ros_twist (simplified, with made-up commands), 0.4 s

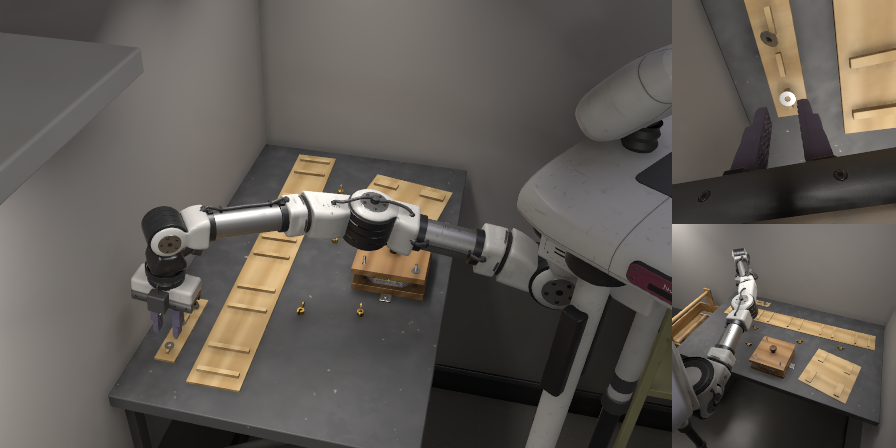R 668 573 61, 9 7 -99, -81 -57 -12, 26. Base. Camera -222 960 987, 60 -53 -60, -66 -75 1

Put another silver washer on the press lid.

twist: {linear: {x: 0.002, y: 0.002, z: -0.052}, angular: {x: 0.00, y: 0.00, z: 0.00}}
gripper: {position: 0.026}
cmd_vel: {linear: {x: 0.000, y: 0.000}, angular: {z: 0.000}}
